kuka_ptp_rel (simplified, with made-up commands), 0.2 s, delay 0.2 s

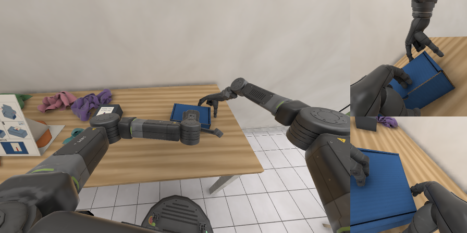R joints 86 20 -98 45 127 -54 -39, 623 -87 853, -21 15 -97, 58 81 0, 96, tips 15 -12 123, 23 106 124, 7 106 125, -9 41 66, -21 39 59. L joints 67 18 -86 110 9 -92 86, 496 -12 872, 32 0 -95, -95 1 -32, 51, tips 15 -13 124, 24 -80 125, 6 -79 125, -10 -41 66, -22 -39 59. Torso joints 270. Base. Head 10 45. Camera 102 13 1358, 66 12 -74, 17 -99 -1

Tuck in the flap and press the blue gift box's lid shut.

R: PTP_REL {A1 0.51, A2 -0.29, A3 0.34, A4 -0.94, A5 0.07, A6 -1.02, A7 -0.15}
L: PTP_REL {A1 0.63, A2 1.87, A3 0.62, A4 1.99, A5 0.19, A6 0.80, A7 -0.79}
L: GRIP(50.6)
L: SET_thumb({thumb_x -0.1, thumb_y -1.3, thumb_z 0.0})
